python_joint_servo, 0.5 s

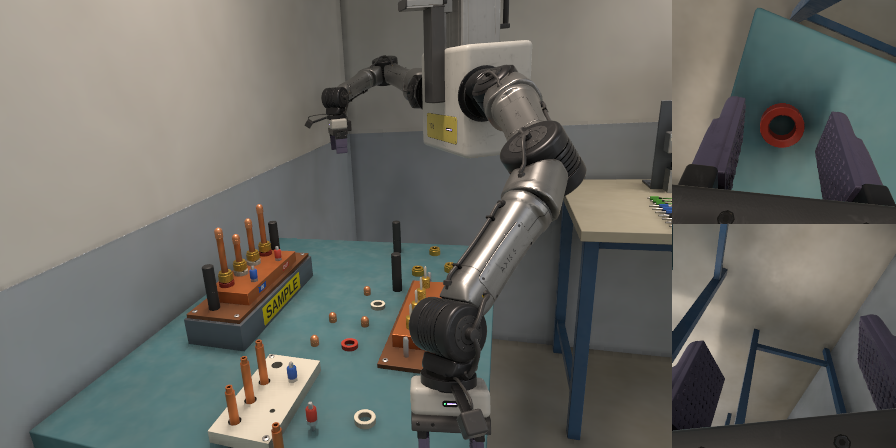R joints 5 102 -13 138 -87 76 -135, 309 -399 278, 0 0 -100, 0 -100 0, 94. L joints 54 71 -89 47 90 -46 -129, 411 793 39, 10 28 -95, 94 -34 0, 51. Torso joints 454. Base. Camera 605 1237 519, -15 -94 -30, -98 18 -8
right.servo_j([0.091, 1.787, -0.220, 2.400, -1.517, 1.327, -2.352])
right.gripper.move(0.094)
left.servo_j([0.951, 1.244, -1.557, 0.812, 1.579, -0.810, -2.258])
left.gripper.move(0.051)
torso.move(0.454)
base.move(0.000, 0.000, 0.000)

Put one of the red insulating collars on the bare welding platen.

left.servo_j([0.908, 1.196, -1.543, 0.741, 1.613, -0.782, -2.293])
left.gripper.move(0.011)
